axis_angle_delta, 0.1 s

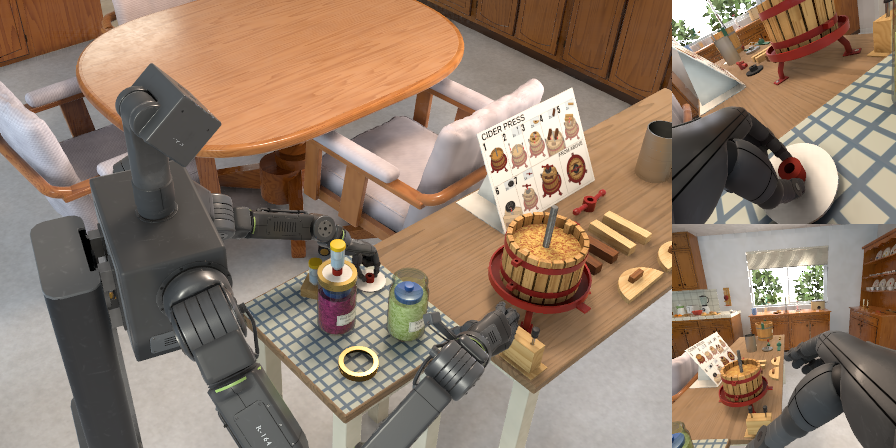R 523 -277 435, 24 75 -62, 96 -7 29, 81, tips 13 -10 103, 18 89 104, 3 90 105, -11 90 102, -24 88 86. L 604 293 26, 13 -31 -94, -99 -5 -12, 10, tips 12 -23 104, 13 -53 106, 6 -37 56, -8 -33 50, -18 -33 46. Base. Camera -104 -1075 1441, 32 71 -63, 92 -40 1

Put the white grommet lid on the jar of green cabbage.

right position: 0.0 0.0 0.0
left position: 0.0 0.0 3.6; gripper: 0.0; thumb: 0.1 -1.4 -0.4; index: 0.2 1.4 -0.5; middle: 0.0 0.0 -0.2; ring: 0.0 -0.1 -0.2; little: 0.0 -0.1 -0.2
